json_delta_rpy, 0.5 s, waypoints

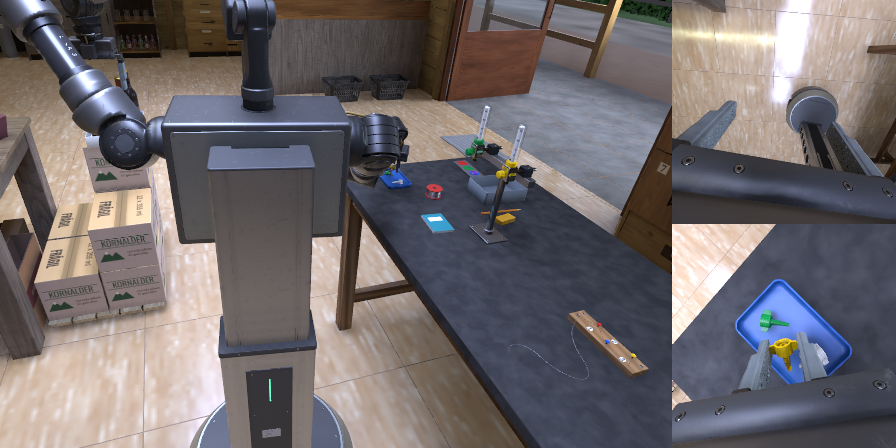R 685 -520 56, 38 -17 -91, -42 -91 0, 31. L 476 419 434, 0 0 -100, 0 -100 0, 110. Base. Camera -855 11 820, 82 -17 -54, -17 -98 6

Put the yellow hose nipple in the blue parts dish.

{"right": {"position": {"x": 2.8, "y": -2.5, "z": -29.9}, "rotation": {"roll": -0.1, "pitch": -0.2, "yaw": -0.1}, "grip": 0.01}, "left": {"position": {"x": -0.3, "y": 0.4, "z": 0.0}}}
